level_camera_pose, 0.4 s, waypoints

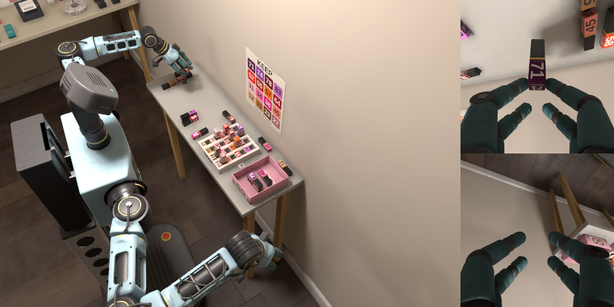R 59 1042 472, 28 88 37, -80 0 60, 27, tips 19 -22 131, 19 21 131, -19 21 131, -19 -21 131. L -234 1086 1350, 56 82 13, -23 0 97, 18, tips 19 17 132, 19 -17 132, -19 -15 131, -19 15 131. Base. Camera 1228, -3 78 62, 100 4 0
R515760368528588537420500560027t500500500i500500500m500500500r500500500 L442771588556582513477500597018t500500500i500500500m500500500r500500500 B500500500

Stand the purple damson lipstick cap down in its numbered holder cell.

L462768562554583487524500597014t500499500i500503499m500499500
